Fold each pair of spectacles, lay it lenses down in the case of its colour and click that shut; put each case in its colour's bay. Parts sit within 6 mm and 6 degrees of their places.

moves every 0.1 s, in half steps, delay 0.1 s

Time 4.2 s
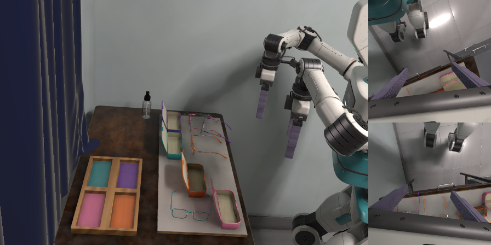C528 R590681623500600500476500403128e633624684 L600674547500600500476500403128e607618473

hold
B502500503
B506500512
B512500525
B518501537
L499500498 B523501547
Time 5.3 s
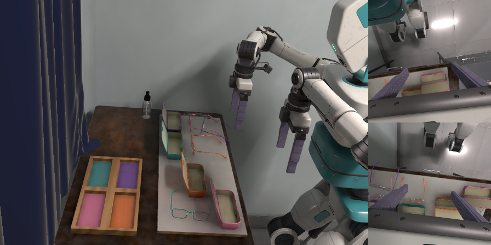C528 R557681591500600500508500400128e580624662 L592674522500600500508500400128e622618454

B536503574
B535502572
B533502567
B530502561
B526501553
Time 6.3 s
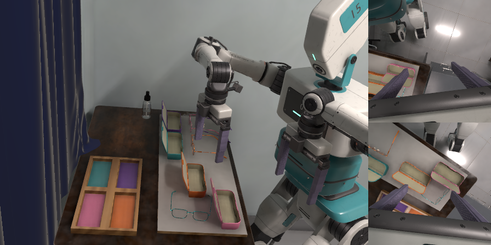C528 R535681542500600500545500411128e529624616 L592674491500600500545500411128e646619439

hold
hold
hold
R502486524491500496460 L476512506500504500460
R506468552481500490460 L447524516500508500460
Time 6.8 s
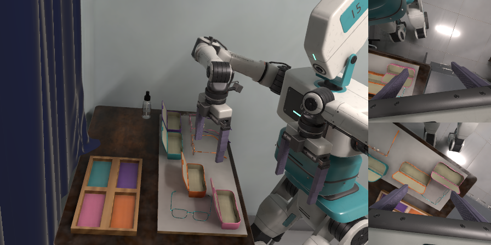C528 R535680544501600497545497411128e529625621 L590675491500600500544500410128e643618440

R506454574468500483460 L423536526500514500460
R509446586459500479460 L411544529500520500460
R511440594453500478460 L403548531499522503460e412508535
R510436597453500476460 L398548531499522503460e413510541
R509434595454498475460 L397548532499522503460e415518545
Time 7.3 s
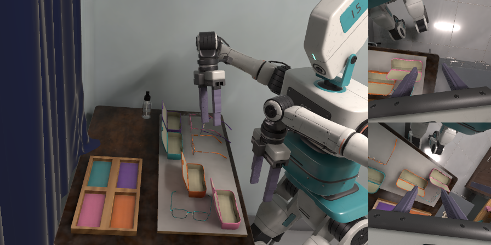C528 R537665568519590460540455420048e540635662 L565687499501600500527500404052e620620448

R508436589455498477460 L396550530499522503473e419528547
R508448573464500481471 L396550530501522502500e422528554
R505462554476500486500 L397548532501522502500
R502480529489498492500 L396550530500522504500
L397550529500522504500
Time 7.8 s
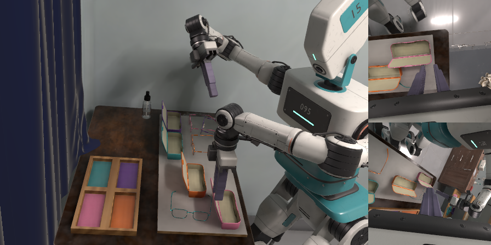C528 R538653586531571436532429437000e556642680 L539699507501600500508500400025e601627460

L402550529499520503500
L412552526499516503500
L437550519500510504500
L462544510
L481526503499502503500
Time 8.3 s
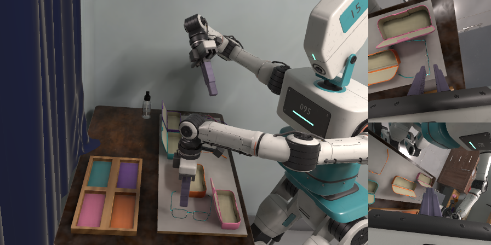C528 R538653586531571437532429437000e557642681 L518713513501600501494501400025e586639481

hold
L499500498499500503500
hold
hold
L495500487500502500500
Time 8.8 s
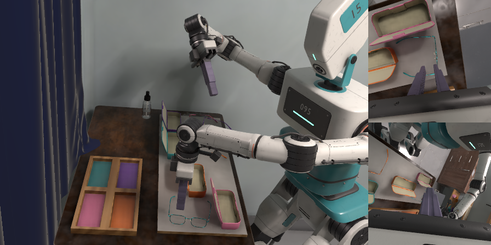C528 R539653586532571437532429437000e557642681 L516716513499600500493500400025e585641482

L493500474
L494500469497502499500
L494500472
L496500484
hold
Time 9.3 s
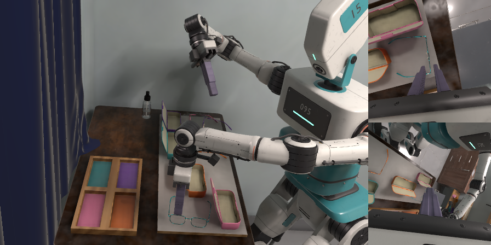C528 R538653586532571437532429437000e557642681 L515716507500600499492499400025e585641482

hold
L499500498
hold
L500502500
L499510503500502500500
L497520504
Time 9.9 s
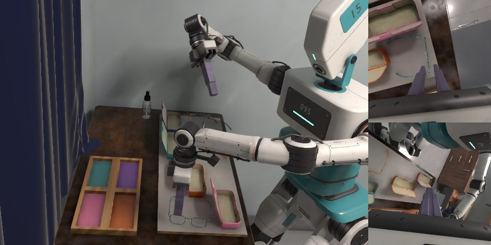C528 R538653586532571437532429437000e557642681 L515716507500600499492499400025e585641482

L496524502499502498500
L498522501
L500518500
L499512498
L500506500
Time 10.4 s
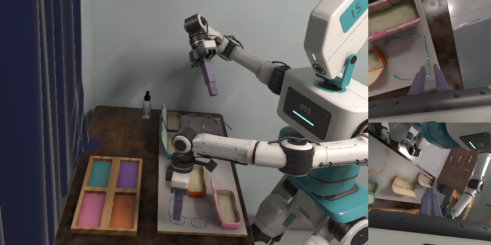C528 R538653586532571437532429437000e557642681 L514721507501600498490498401025e584644483

L501502502500500500476
hold
hold
hold
hold
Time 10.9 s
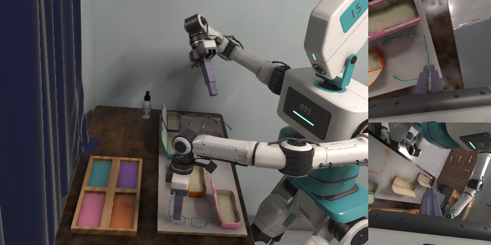C528 R538653586532571437532429437000e557642681 L514722507500600498490498401002e584645483

hold
L499500498
L496494497
L494490497
L494494497
L496498497
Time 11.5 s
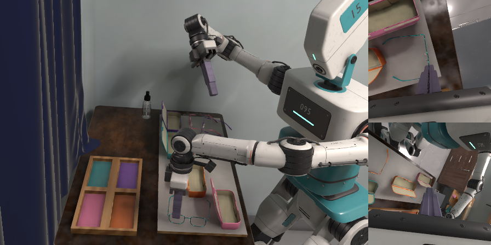C528 R538653586532571437532429437000e557642681 L513721506501600498490498401002e584645484

L497478499
L497450499
L500436500
L502436499
L500436500500500500500
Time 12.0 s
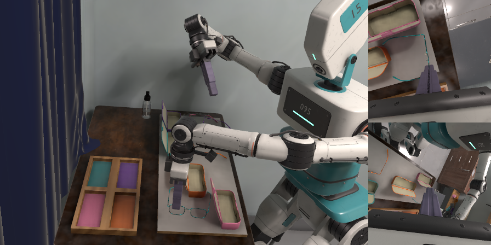C528 R538653586532571437532429437000e557642681 L513710506500600498490498401002e584640484

L502440504
L511454517504498500500
L522470531511492499500
L527482545524482498500
R501502497 L528488555541472500500
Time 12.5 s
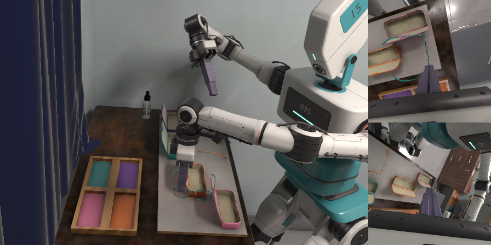C528 R538653586532571437532429437000e557642681 L516697511500600504495504400002e586633483

R506518483 L527490561559460504500e547530403
R516536466 L525490562571452509500e565544386
R522550453 L524486560569454513500
R524558448e493504495 L522484556559460516500
R522550453e495496496 L522484552542472514500
